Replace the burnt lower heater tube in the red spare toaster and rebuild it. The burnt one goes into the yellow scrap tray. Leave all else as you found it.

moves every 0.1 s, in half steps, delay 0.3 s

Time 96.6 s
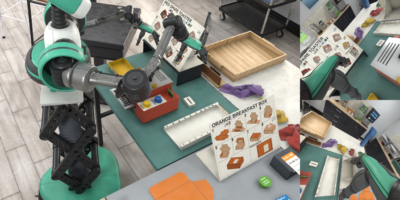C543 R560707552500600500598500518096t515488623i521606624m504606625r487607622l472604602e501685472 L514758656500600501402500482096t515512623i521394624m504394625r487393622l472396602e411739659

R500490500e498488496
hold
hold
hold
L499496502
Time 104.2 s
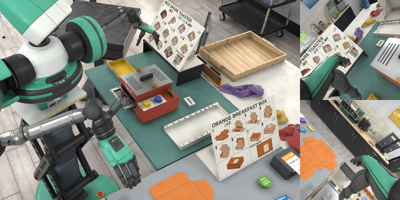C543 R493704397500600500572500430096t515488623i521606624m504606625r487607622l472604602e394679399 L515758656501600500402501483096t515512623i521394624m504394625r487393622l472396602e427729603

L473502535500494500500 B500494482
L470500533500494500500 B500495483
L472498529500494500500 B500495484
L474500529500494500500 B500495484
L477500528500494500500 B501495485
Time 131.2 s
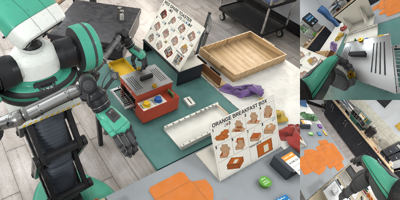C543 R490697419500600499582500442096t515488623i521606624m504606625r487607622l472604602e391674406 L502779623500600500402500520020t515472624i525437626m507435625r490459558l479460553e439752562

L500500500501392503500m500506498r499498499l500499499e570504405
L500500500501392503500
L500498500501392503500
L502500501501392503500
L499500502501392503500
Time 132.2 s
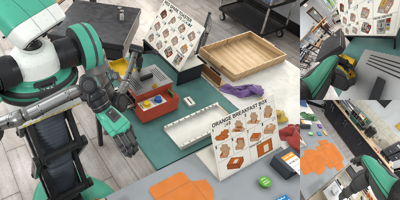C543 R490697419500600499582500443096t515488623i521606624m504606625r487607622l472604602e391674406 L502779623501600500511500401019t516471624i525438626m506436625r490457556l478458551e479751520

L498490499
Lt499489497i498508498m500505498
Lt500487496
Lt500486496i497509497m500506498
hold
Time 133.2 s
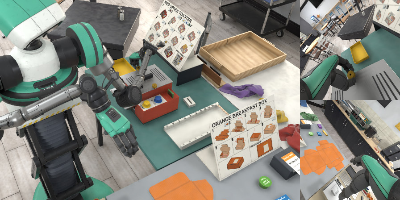C543 R490697419500600499582500443096t515488623i521606624m504606625r487607622l472604602e391673406 L502778623500600500564500423019t516471624i524438626m506436625r490457556l478458551e492744523

L498486506500502500500
L498492506500506500500
L496496510500510500500
L496500514500516500500
L491508525500526500500
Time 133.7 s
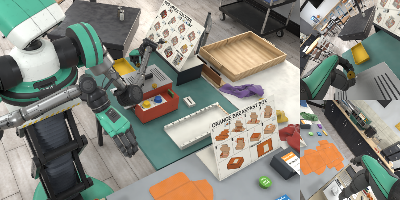C543 R490697419500600499582500443096t515488623i521606624m504606625r487607622l472604602e391673406 L502773624500600500563500423020t514472624i525438626m506435625r490457556l478458551e493743524

L490518534500534500500t502490497
L486522536500538500500
L486522534501540498500t502487497i498507498m500505498
L484522532501540498500t502486496i498508497m500506498
L483524534501540498500
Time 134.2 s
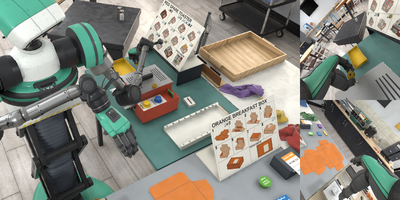C543 R490697419500600499582500443096t515488623i521606624m504606625r487607622l472604602e391673406 L501774629500600500549500413020t514472624i525438626m506435625r490457556l478458551e491745526

L481526533500540500500t502486496
L481528530500542500500
L481526526501542498500
L480524523501540498500
L478522519501540498500
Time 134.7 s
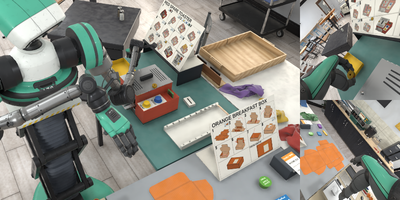C543 R490697419500600499582500443096t515488623i521606624m504606625r487607622l472604602e391674406 L497781637500600500516500401020t515471624i524438626m506435625r490457556l478458551e483750532

L478524519500540500500
L475524520500540500500
L475526520501540498500
L475526517501540498500
L474526514501540498500
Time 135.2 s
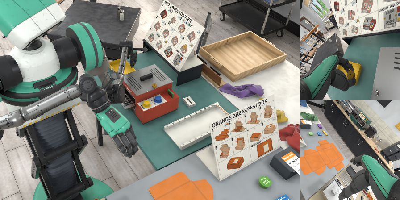C543 R490697419500600499582500443096t515488623i521606624m504606625r487607622l472604602e391673406 L492787643500600500480500402020t515471624i524438626m506435625r490457556l478458551e472755538

L473524513500540500500
L472524511498540499500
L471526508498540499500
L471526508501540498500
L470526507501540498500
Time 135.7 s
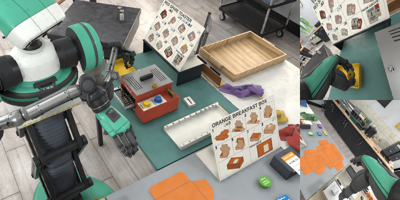C543 R490697419500600499582500443096t515488623i521606624m504606625r487607622l472604602e391673406 L486794648500600500448500415020t515471624i524438626m506435625r490457556l478458551e458757546

L468524506500540500500
L467524503500540500500
L467524500500540500500
L466524497499540497500
L464524496498540499500
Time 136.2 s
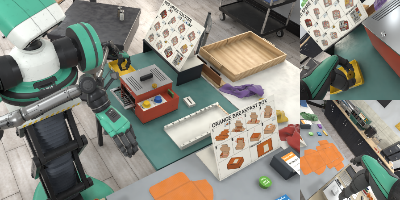C543 R490697419500600499582500443096t515488623i521606624m504606625r487607622l472604602e391673406 L479800649500600500421500438020t515471624i524438626m506435625r490457556l478458551e447755554

L463526495500540500500
L464526493500540500500e482482531
L463526491500540500500
L463522491501540498500t501488497i498507498
L462524490500540500500t501490498i499506499m500504499e472474537
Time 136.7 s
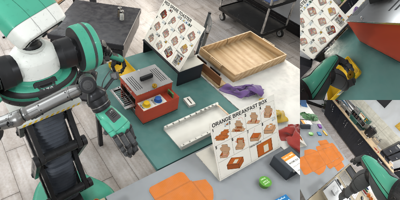C543 R490697419500600499582500443096t515488623i521606624m504606625r487607622l472604602e391673406 L470807649500600500405500469020t515471624i524438626m506435625r490457556l478458551e438751562

L464524489500538500500t501489497i499507498m499505498e472472539
L471524493500530500500e485476535
L480526494500520500500t501490497i498506498m500505498
L490532496500510500500
L497538498
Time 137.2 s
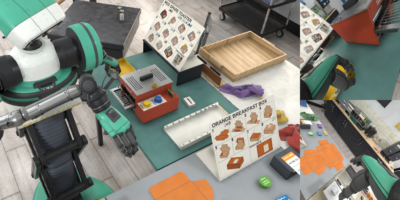C543 R490697419500600499582500443096t515488623i521606624m504606625r487607622l472604602e391673406 L461813647500600500400500504020t515471624i525438626m506435625r490457556l478458551e433746571

L500526500m500504499
Lt501488497i499507498m500505498
L500500500500500500500t501490498m500504499
hold
L500498500i498506499
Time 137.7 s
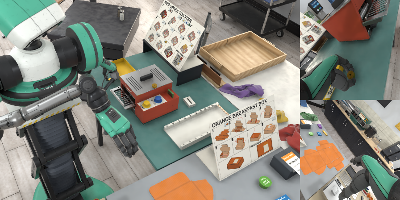C543 R490697419500600499582500443096t515488623i521606624m504606625r487607622l472604602e391673406 L459821646500600500401500513020t515472624i524438626m506435625r490457556l478458551e434743576

L500500500
L500504500
L500508500
L500510500
L500510500
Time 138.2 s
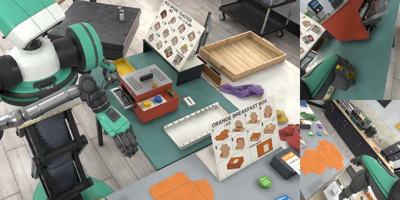C543 R490697419500600499582500443096t515488623i521606624m504606625r487607622l472604602e391673406 L459821646500600500401500513020t515471624i524438626m506435625r490457556l478458551e434743576

L500508500
L500498500t501489497i499507497m500505498
hold
hold
hold
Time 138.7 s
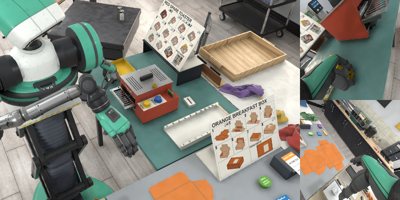C543 R490697419500600499582500443096t515488623i521606624m504606625r487607622l472604602e391673406 L459823646500600500401500514020t515472624i524438626m506435625r490457556l478458551e435742577

hold
hold
Lt501493498i499504499m500503499
Lt500499500i500501500m500501500
Lt500501500i500499500m500499500
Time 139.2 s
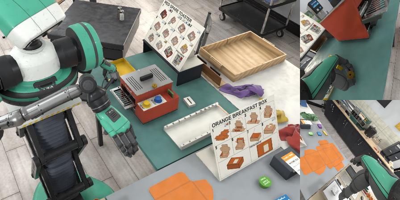C543 R490697419500600499582500443096t515488623i521606624m504606625r487607622l472604602e391673406 L459823646500600500401500514020t515472624i525438626m506436625r490457556l478458551e434742577

Lt500501500i500498500m500498500
Lt500502500i500498500m500498500
Lt500502500i500497500m500497500
Lt500504500i500496500m500496500
Lt500502500i500495500m500497500r500501502l500501501
Li499496500m500499500r500502504l500502504
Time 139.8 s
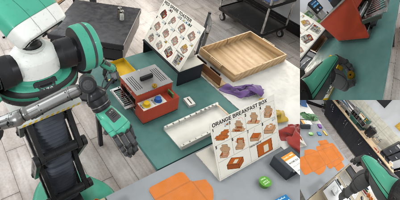C543 R490697419500600499582500443096t515488623i521606624m504606625r487607622l472604602e391673406 L459823646500600500401500514024t515474624i525436626m506434625r490457556l478458551e434742577

Lr501503505l501503504
Lm501500500r500501506l501501505
hold
Lr500500504l501500503
Lr500500502l500500502
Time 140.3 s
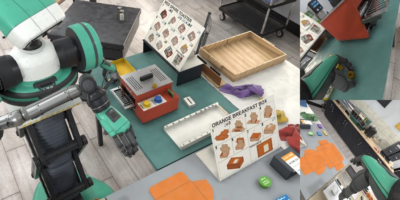C543 R490697419500600499582500443096t515488623i521606624m504606625r487607622l472604602e391673406 L459823646500600500401500513031t515477624i524430626m506430625r490459559l478460554e434742577

Lr500500502l500500502
L500498500
L500482500
L501460498t500501500i500499500m500499500
L511442490500504500500t500502500i500498500m500497500
L520436480500506500500
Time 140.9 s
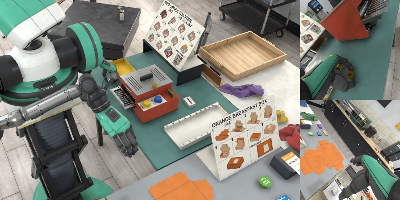C543 R490697419500600499582500443096t515488623i521606624m504606625r487607622l472604602e391673406 L459823646500600500401500513032t515477624i524430626m507430625r490459565l478461559e434742577

L538428467500510500500
L550420456498514499500e511528457
L557414451498516499500e522526462
L557412451497514501500e528522468
L557410451497514501500e524516477
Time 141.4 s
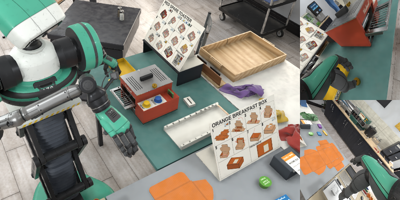C543 R490697419500600499582500442096t515488623i521606624m504606625r487607622l472604602e391673406 L462809643500600501401500517036t515478624i524428626m507427625r490459566l478461559e430746569

L557412451498516499500
L559416448498518499500e507506493
L564422444497518501500
L571438436497520501500e508502498
L579452432498520499500e509502496
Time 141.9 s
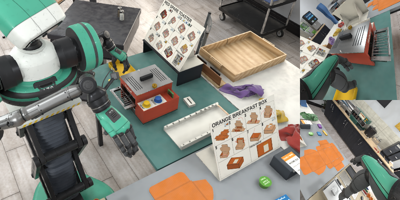C543 R490697419500600499582500442096t515488623i521606624m504606625r487607622l472604602e391673406 L477787630500600501404500530036t515478624i524428626m507427625r490459566l478461559e435751561

L584468428498522499500e504500498
L585476426498522499500e504500505
L586488425498524499500e512502503
L587494423498524499500
L586498425498524499500e522500507
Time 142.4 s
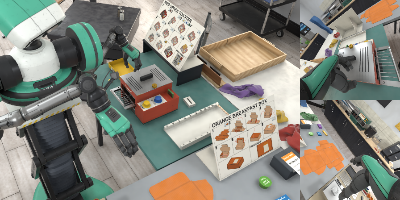C543 R490697419500600499582500443096t515488623i521606624m504606625r487607622l472604602e391673406 L495772614500600501411499545036t515478624i524428626m507427625r490459566l478461559e437752560

L585502426498522499500e521498511
L571506436498518499500
L558508449499514497500
L534506469501510498500
L515502488
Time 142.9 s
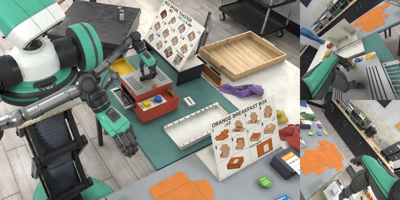C543 R490697419500600499582500443096t515488623i521606624m504606625r487607622l472604602e391673406 L516771595499600500422499563036t515478624i524428626m507427625r490459566l478461559e441752562

hold
L499500502
hold
L500506500m500501500
L499518502
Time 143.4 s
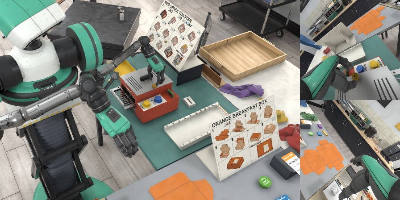C543 R490697419500600499582500443096t515488623i521606624m504606625r487607622l472604602e391673406 L524772588500600501427499568036t515478624i524428626m507427625r490459566l478461559e445752562

L497530501t500499500i500502500
L497532501t500494499i499504499m500502499
L498526499t500496500i500505500m500504500
L500518500t500496500i500506500m500504500
L500510500t500497500i500505500m500504500
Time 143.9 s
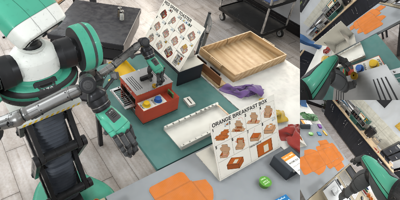C543 R490697419500600499582500443096t515488623i521606624m504606625r487607622l472604602e391673406 L524776588500600500427500568035t515478624i524428626m507428625r490459566l478461559e445753561

Lt500496500i500506499m500502500
Li500501500m500499500
Lt500497500
Lt500496500
Lt500499500
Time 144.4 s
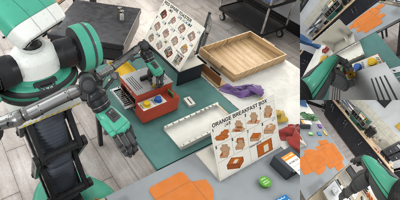C543 R490697419500600499582500442096t515488623i521606624m504606625r487607622l472604602e391673406 L524780588500600500427500568023t515472624i524436626m507432625r490459566l478461559e444753560

L500500500t500497499i499504499m500502500
Lt500493498i499507498m500505499r500500497l501500498
Lt501492498i499507498
Lt501491497i499507498m499505498r500500497l501499497
Lt501490497r500500497
L500500500498496499500i499507498l501500498
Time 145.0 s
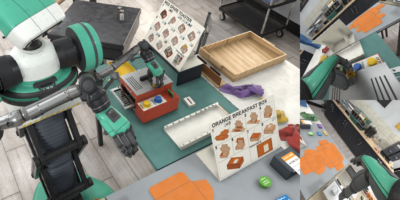C543 R490697419500600499582500443096t515488623i521606624m504606625r487607622l472604602e391673406 L524780588500600501427500568020t515469624i524436625m507432625r490459564l479461558e444753560

L500500500500464500500r500500497l500500498e493512462
L503498499500420500500t501490497l500500498e507530396
L503498499500392500500t501489497m500505499r500499497l500500498e543534333
L504498500500384500500l500499498e581518303
L503498502502386501500t500487497i498508498r500499498l500499498e607486300
L503498502502388501500t501485496i498509498m500506498r500499498e622450310
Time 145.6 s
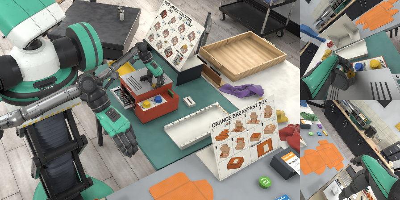C543 R490696419500600499582500443096t515488623i521606624m504606625r487607622l472604602e391673406 L524780588500600500412500548019t515469624i524437625m506433625r490459560l479460554e443756552

L501498503501418503500t501484495l500499499e598442361
L498498503501458503500
Lt501493498i499504499m500503499
Lt500501500i500500499m500501500r500500501l500501501
Lt500502500i500499500m500499500
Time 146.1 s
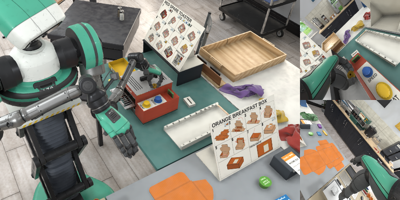C543 R490697419500600499582500442096t515488623i521606624m504606625r487607622l472604602e391673406 L524780587501600499409501459019t515469624i524438626m506433625r490458557l478459552e467751507

Lt500502500i500499500m500498500
Lt500502500i500499500m500498500
Lt500503500i499498500m500497500
Lt500503500i499497499m500498500
Lm500501500
hold
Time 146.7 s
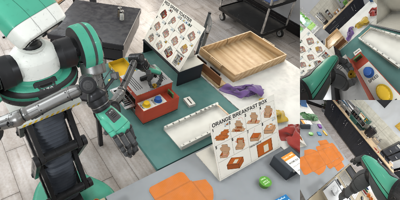C543 R490697419500600499582500443096t515488623i521606624m504606625r487607622l472604602e391673406 L524780588500600500411500454024t516472624i525434626m506431625r490458557l478459552e469749505

hold
Li500501500
Lt500501500i500499500r500502503l500500502
Lr500503504l500500503
Lm500499500r500501506l500500503
Ll500500503
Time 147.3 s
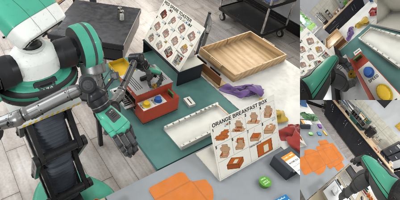C543 R490697419500600499582500443096t515488623i521606624m504606625r487607622l472604602e391673406 L524780588500600500411500455028t516474624i524432625m506431625r490458557l478459552e469749505

L500500500500510500500t500503500i500498500m500497500r500499503e510500504
L500500500502550501500m500498500r500500502e535500527
L500500500500590500500r500500502l501502503e534516569
L502500501501612498500
L499500502498614499500l501501502e491532622
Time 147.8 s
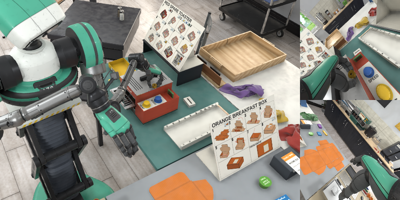C543 R490697419500600499582500443096t515488623i521606624m504606625r487607622l472604602e391673406 L524780588500600500410500456031t515476624i524430625m506430625r490460564l478459557e469749505

L498498503498604499500
L499498502498592499500
L498500499498574499500e461510598
L498500499498544499500e454508572
L496500500
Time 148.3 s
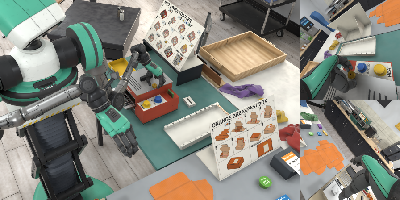C543 R490697419500600499582500443096t515488623i521606624m504606625r487607622l472604602e391673406 L524780588500600500408500539034t515478624i524429625m506429625r490460566l479461560e472755528

hold
L498500499500500500500
hold
hold
L506500483
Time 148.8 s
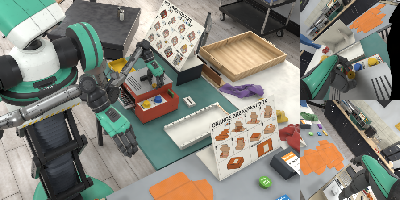C543 R490697419500600499582500443096t515488623i521606624m504606625r487607622l472604602e391673406 L524780588500600500427500568034t515478624i524429625m506429625r490460566l479461560e465756542

L513500465
L513500461
L512498467
L517498477t499494500
L521500485
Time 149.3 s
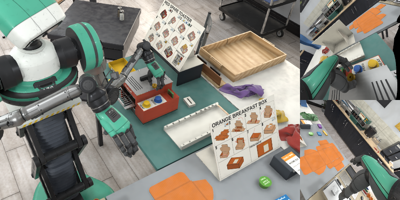C543 R490697419500600499582500443096t515488623i521606624m504606625r487607622l472604602e391673406 L525780585500600500427500568036t515480624i524429625m506429625r490460566l479461560e465756539

L524500499t498492499
L524500511t496493499
L519500522t494494499
L514500530t492499499
L505502534t490504500
